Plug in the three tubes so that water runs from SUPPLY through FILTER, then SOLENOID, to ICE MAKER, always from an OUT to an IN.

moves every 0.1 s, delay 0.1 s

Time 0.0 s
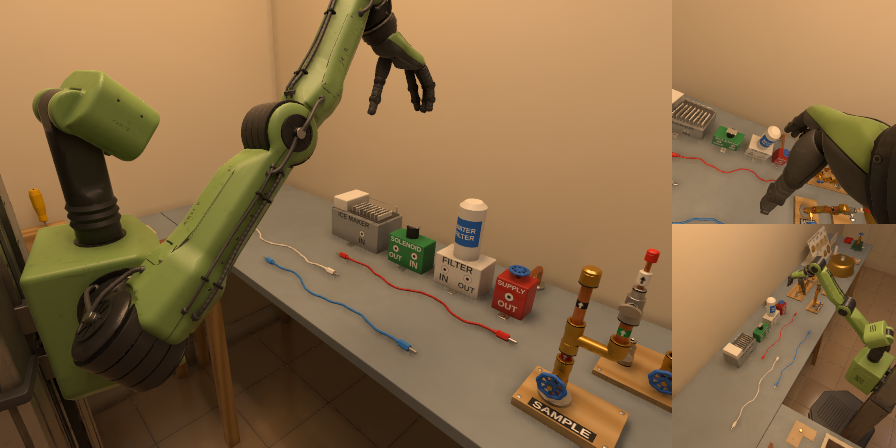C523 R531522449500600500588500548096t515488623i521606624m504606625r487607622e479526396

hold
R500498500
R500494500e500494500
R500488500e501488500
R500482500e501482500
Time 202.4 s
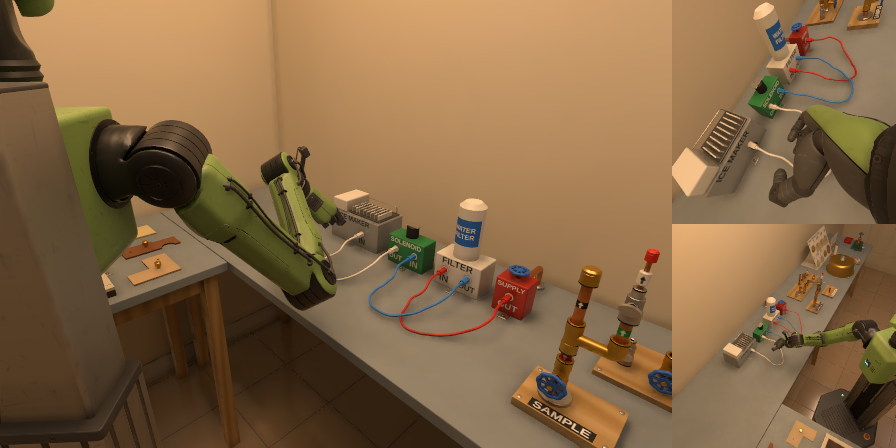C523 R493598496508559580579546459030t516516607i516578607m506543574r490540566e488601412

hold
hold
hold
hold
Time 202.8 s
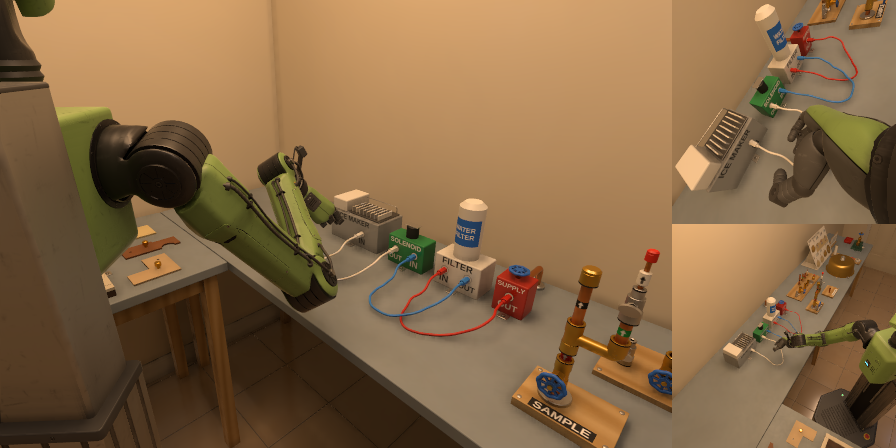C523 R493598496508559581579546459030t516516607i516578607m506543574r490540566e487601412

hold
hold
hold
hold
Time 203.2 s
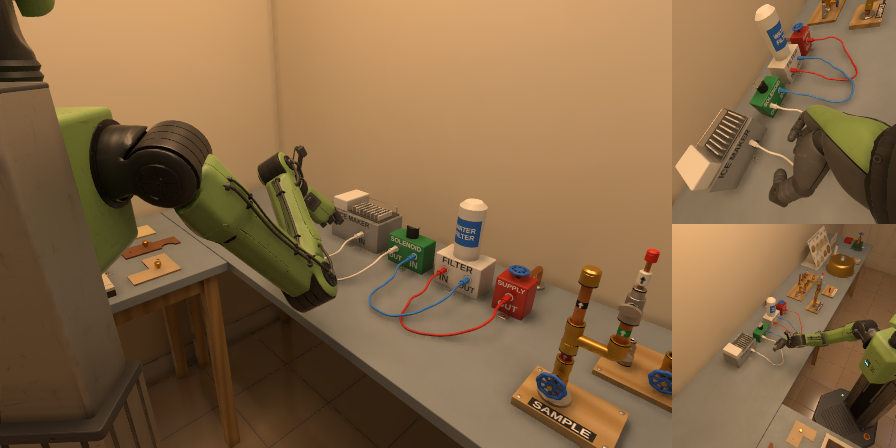C523 R493598496508559581579546459030t516516607i516578607m506543574r490540566e487601412

hold
hold
hold
hold
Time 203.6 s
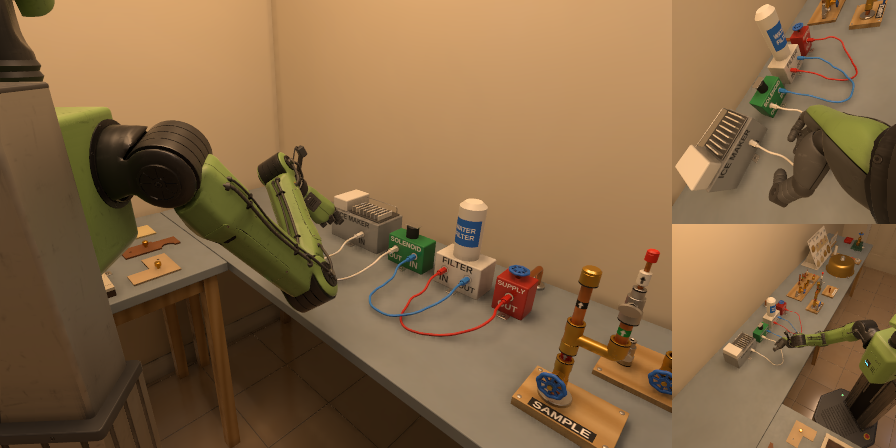C523 R493598496508559581579546459030t516516607i516578607m506543574r490540566e487601412

done
